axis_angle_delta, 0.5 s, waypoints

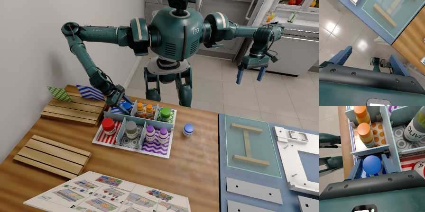R 299 -323 44, 23 53 -82, 91 -40 0, 55. L 356 292 185, 30 0 -95, 1 -100 0, 110. Base. Camera 831 -300 710, -60 16 -78, 23 97 3

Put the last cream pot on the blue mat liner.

right position: -1.0 -2.5 6.0; rotation: 0.37 0.06 -0.93 0.9; gripper: 6.5
left position: 0.0 0.0 0.0; rotation: -0.04 0.96 0.27 0.5
base: 0.0 0.0 0.0
